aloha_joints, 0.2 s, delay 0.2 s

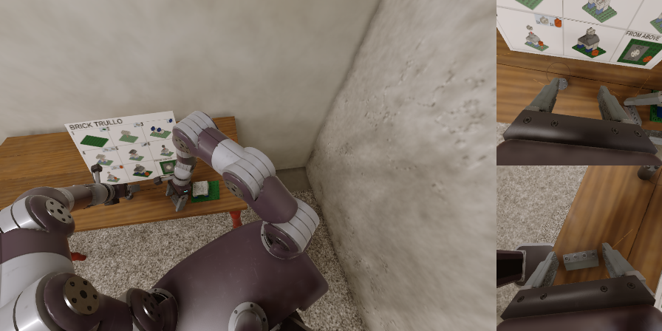R joints -20 54 17 86 -113 -35 -139, 442 77 28, -8 53 -85, 99 15 0, 83. L joints 12 12 73 57 59 21 92, 551 220 98, 49 -22 -85, -39 -92 1, 73. Torso joints 679. Base. Camera 2 -36 784, 48 -28 -83, -51 -86 0
[0.204, 0.212, 1.268, 0.995, 1.036, 0.369, 1.608, 0.78, -0.355, 0.943, 0.304, 1.500, -1.980, -0.608, -2.418, 0.89, 0.679, 0.000, 0.000, 0.000]

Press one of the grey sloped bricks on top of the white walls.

[0.204, 0.212, 1.267, 0.995, 1.036, 0.369, 1.608, 0.78, -0.355, 0.950, 0.308, 1.493, -1.970, -0.604, -2.429, 0.89, 0.679, 0.000, 0.000, 0.000]
